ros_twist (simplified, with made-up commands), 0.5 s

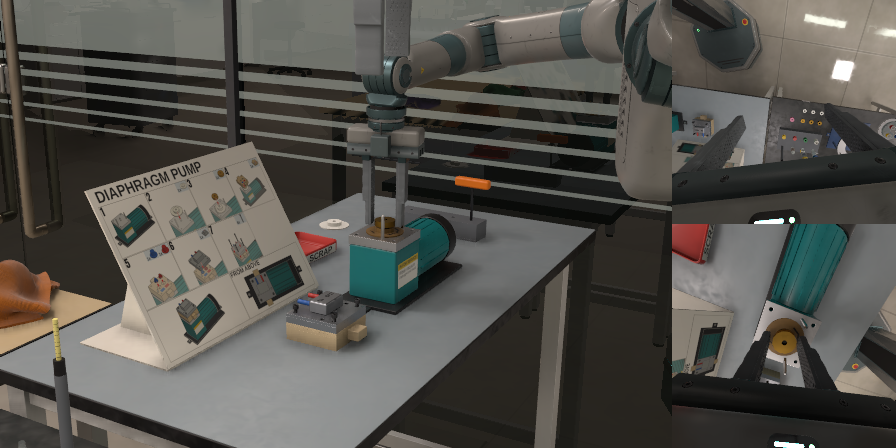R 509 -242 152, 0 0 -100, -100 7 0, 44. L 377 460 533, 0 0 -100, 0 100 0, 128. Base. Camera 205 1347 640, 23 -93 -30, -97 -24 0

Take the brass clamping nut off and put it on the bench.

right_twist: {linear: {x: 0.000, y: 0.001, z: 0.001}, angular: {x: 0.00, y: -0.01, z: 0.00}}
right_gripper: {position: 0.000}
left_twist: {linear: {x: 0.000, y: 0.000, z: 0.000}, angular: {x: 0.00, y: 0.00, z: 0.00}}
left_gripper: {position: 0.128}
cmd_vel: {linear: {x: 0.000, y: 0.000}, angular: {z: 0.000}}
